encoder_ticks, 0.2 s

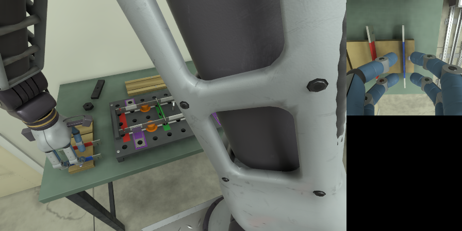R joints -47 22 117 1 41 -133, 619 346 39, 0 0 -100, -100 1 0, 18, tips 18 -17 147, 18 17 146, -18 17 147, -18 -17 147. Torso joints 373. Camera 300 163 461, 64 -23 -73, -34 -94 0
1516,2300,3378,2054,2514,536,18,18,-17,147,18,17,146,-18,17,147,-18,-17,147,373

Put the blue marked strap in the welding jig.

1516,2321,3387,2054,2483,536,18,18,-17,147,18,17,146,-18,16,147,-18,-17,147,373
